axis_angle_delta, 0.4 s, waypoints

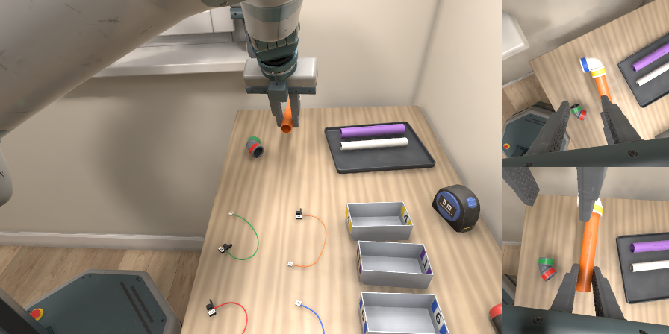R 644 -259 101, 34 23 -91, 60 -80 2, 24. L 673 -177 184, 6 -3 -100, 47 -88 5, 56. Camera 215 -707 488, 44 63 -64, 77 -63 -9

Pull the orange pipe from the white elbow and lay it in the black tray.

right position: -5.9 2.8 3.5; rotation: -0.13 -0.09 -0.99 8.7; gripper: 0.0
left position: 0.0 0.0 0.0; rotation: -0.51 -0.86 -0.04 0.1
